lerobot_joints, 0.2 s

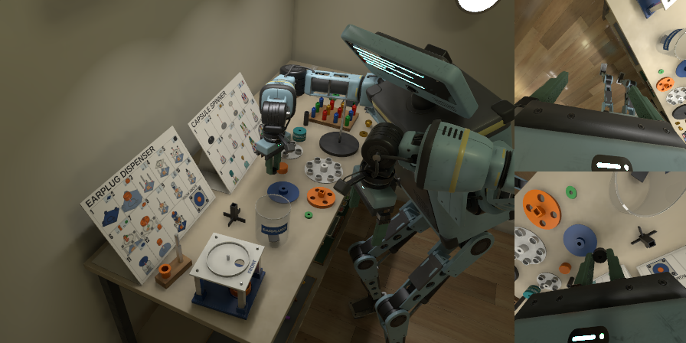R joints 113 37 -80 105 -90 99 -54, 484 -159 171, -1 0 -100, 85 53 -1, 24. L joints 10 134 36 113 134 -84 41, 398 291 356, 0 -1 -100, 0 -100 1, 110. Torso joints 412. Base. Camera 794 893 1048, -18 -75 -63, -97 23 1
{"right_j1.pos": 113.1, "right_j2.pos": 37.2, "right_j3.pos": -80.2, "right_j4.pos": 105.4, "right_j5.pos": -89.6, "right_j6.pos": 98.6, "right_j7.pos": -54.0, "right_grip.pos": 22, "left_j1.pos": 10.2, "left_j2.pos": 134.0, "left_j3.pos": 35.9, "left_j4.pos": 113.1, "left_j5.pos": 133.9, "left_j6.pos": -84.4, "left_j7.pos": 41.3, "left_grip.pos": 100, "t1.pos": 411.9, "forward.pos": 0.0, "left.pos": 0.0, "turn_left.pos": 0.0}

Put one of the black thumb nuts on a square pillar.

{"right_j1.pos": 113.1, "right_j2.pos": 37.1, "right_j3.pos": -80.2, "right_j4.pos": 105.3, "right_j5.pos": -89.7, "right_j6.pos": 98.6, "right_j7.pos": -54.1, "right_grip.pos": 14, "left_j1.pos": 10.2, "left_j2.pos": 133.9, "left_j3.pos": 35.8, "left_j4.pos": 113.1, "left_j5.pos": 133.8, "left_j6.pos": -84.4, "left_j7.pos": 41.2, "left_grip.pos": 100, "t1.pos": 411.9, "forward.pos": 28.8, "left.pos": 33.1, "turn_left.pos": 0.0}
